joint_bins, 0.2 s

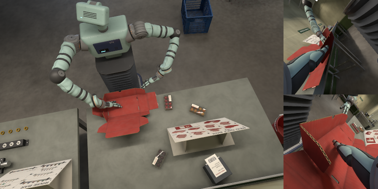R joints 109 39 -135 99 -24 15 101, 441 -96 805, 1 -17 -98, 0 98 -17, 25, tips 46 87 63, 22 120 82, 4 131 83. L joints -11 64 -11 123 111 -46 -49, 315 248 806, 13 -28 -95, -39 87 -31, 24, tips 47 -87 62, 23 -121 81, 4 -128 87. Torso joints 234. Base. Camera 1011 179 2096, -44 -1 -90, 17 98 -9

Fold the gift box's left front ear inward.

128 128 128 129 128 128 128 32 128 128 128 128 128 128 127 127 129 172 134 107 119 134 107 149 77 128 128 128 128 128 128 128 128 128 128 128 128 128
